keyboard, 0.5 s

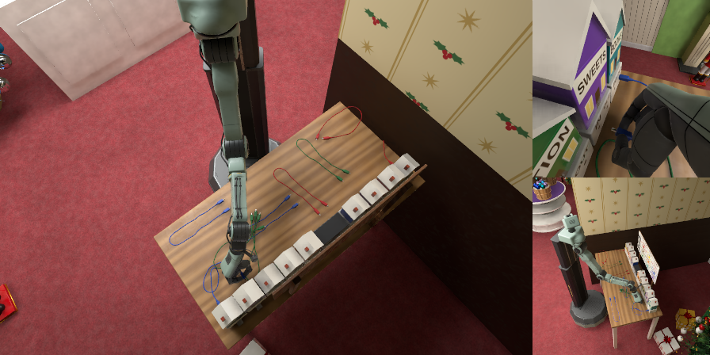R -151 1456 153, 38 89 -25, -82 20 -54, 0, tips 20 42 130, 24 68 131, 8 55 75, -13 51 67. Base. Camera 1485, -4 92 38, 100 4 0

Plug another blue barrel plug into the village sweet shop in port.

> d9 f2 s14 i3 q6 j2 x1
